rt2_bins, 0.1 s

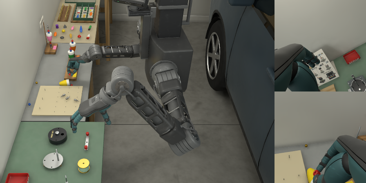R 497 -360 105, 40 30 -87, 73 -67 11, 1, tips 15 36 124, 16 60 126, 7 44 66, -10 42 58. L 382 529 552, 0 0 -100, -100 0 0, 96, tips 15 12 123, 21 -106 124, 4 -106 125, -13 -107 122. Base. Camera 375 1339 1389, -14 -75 -65, -99 15 4

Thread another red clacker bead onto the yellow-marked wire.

0 120 120 131 138 121 122 255 128 128 128 128 128 128 128 128 128 128 128 128 128 128 128 128 128 128 0 128 128 128 128 128 128 128 128 128 128 128 128 128 128 128
